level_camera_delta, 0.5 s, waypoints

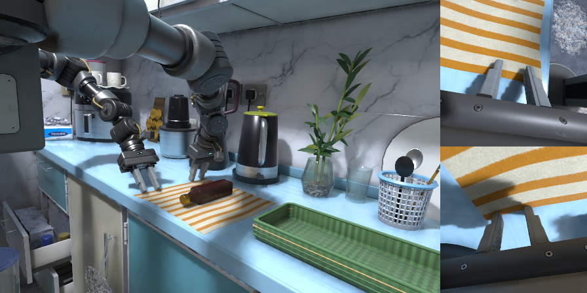R -67 281 908, -24 94 24, -70 0 -71, 33. L -193 280 778, 50 71 -50, -71 0 -70, 32. Camera 297, 1 19 98, 100 -5 0

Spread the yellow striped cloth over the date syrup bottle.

R499503500500500500489 L498502501500500500500
